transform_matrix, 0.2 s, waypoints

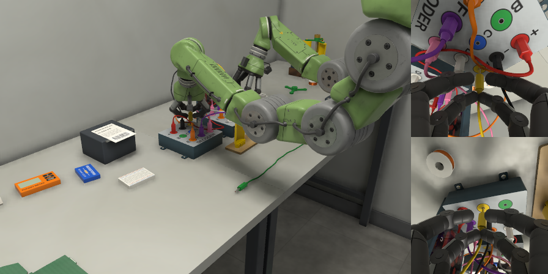R 637 -246 90, 20 38 -90, -94 32 -7, 12, tips 18 -14 131, 18 14 130, -18 7 143, -18 -6 143. L 680 -25 90, 30 -39 -87, 79 61 -1, 12, tips 18 14 131, 18 -14 130, -18 -8 145, -18 5 143. Base. Camera -45 869 560, 54 -72 -43, -80 -60 0
right matrix: -0.265 -0.944 0.199 0.637 -0.868 0.323 0.378 -0.246 -0.420 -0.072 -0.904 0.090; gripper: 0.012; thumb: 0.018 -0.014 0.131; index: 0.018 0.014 0.130; middle: -0.018 0.007 0.143; ring: -0.018 -0.006 0.143
left matrix: -0.536 0.791 0.296 0.680 0.687 0.612 -0.391 -0.025 -0.491 -0.006 -0.871 0.090; gripper: 0.012; thumb: 0.018 0.014 0.131; index: 0.018 -0.014 0.130; middle: -0.018 -0.008 0.145; ring: -0.018 0.005 0.143
base: 0.000 0.000 0.000

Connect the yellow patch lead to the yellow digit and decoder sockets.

right matrix: -0.265 -0.944 0.199 0.636 -0.868 0.323 0.378 -0.247 -0.420 -0.072 -0.904 0.090; thumb: 0.018 -0.014 0.130; middle: -0.018 -0.006 0.136; ring: -0.018 0.004 0.138
left matrix: -0.536 0.791 0.296 0.680 0.687 0.612 -0.391 -0.025 -0.491 -0.006 -0.871 0.089; thumb: 0.018 0.014 0.130; middle: -0.018 0.005 0.139; ring: -0.018 -0.001 0.141
